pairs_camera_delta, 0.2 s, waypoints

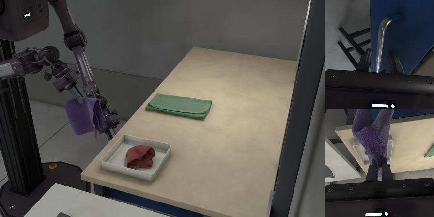R -320 -37 1483, 55 79 29, 35 -53 77, 8. L -217 160 1781, 46 88 -12, 69 -44 -57, 36. Base. Camera 1737, 0 -86 -50

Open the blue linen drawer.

R: position x=+0 y=+0 z=+0 rotation rx=-0.1 ry=-0.1 rz=+0.0 grip=-3 | L: position x=+0 y=+0 z=+0 rotation rx=+0.0 ry=+0.0 rz=+0.0 grip=-36 | base forward=+0 left=+0 turn_left=+0.0
